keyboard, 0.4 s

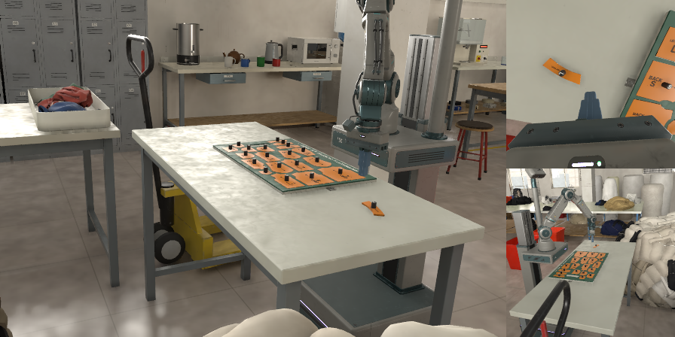R 328 423 1363, 0 100 1, -71 -1 70, 0. Base. Camera 1329, 1 30 95, 100 -4 0

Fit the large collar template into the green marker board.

> d22 f33 s65 q6 z32
